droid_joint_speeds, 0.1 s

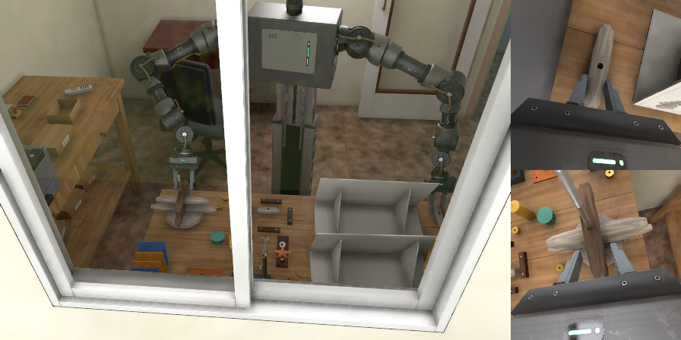R joints 60 57 -103 106 -18 -39 -79, 525 -330 127, 56 11 -82, 20 -98 0, 52. L joints 40 74 -132 76 30 -10 -69, 280 675 17, 51 11 -86, 21 -98 0, 30. Torso joints 917. Base. Camera 1745 315 1323, -74 -21 -64, -26 96 -1

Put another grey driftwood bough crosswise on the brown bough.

[0.00, 0.00, 0.00, 0.00, 0.00, 0.00, 0.00, 0.53, 0.00, 0.00, 0.00, 0.00, 0.00, 0.00, 0.00, 1.00, 0.000, 0.000, 0.000, 0.00]
